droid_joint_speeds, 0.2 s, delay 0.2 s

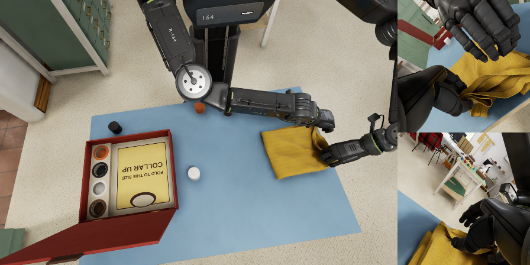R joints 62 -10 -91 67 75 -36 -16, 411 277 884, 0 19 -98, 4 98 19, 30, tips 13 18 104, 18 60 105, 3 60 105, -10 61 102, -23 63 92. L joints 66 53 -89 67 127 -63 -93, 517 298 855, 0 -3 -100, -2 100 -3, 12, tips 13 -27 104, 17 -52 105, 4 -51 105, -10 -45 102, -23 -47 92. Torso joints 769. Base. Camera 672 -136 1529, -40 1 -91, 12 99 -4

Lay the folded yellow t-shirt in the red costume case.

[0.05, 0.07, -0.01, 0.14, -0.08, -0.07, 0.15, 0.63, 0.000, 0.000, 0.000, 0.000, 0.000, 0.000, 0.000, 0.000, 0.000, 0.000, 0.000, 0.000, 0.000, 0.000, 0.000, -0.10, -0.09, 0.09, -0.23, 0.15, -0.15, -0.18, 0.85, 0.000, 0.000, 0.000, 0.000, 0.000, 0.000, 0.000, 0.000, 0.000, 0.000, 0.000, 0.000, 0.000, 0.000, 0.000, 0.000, 0.000, 0.000, 0.00]
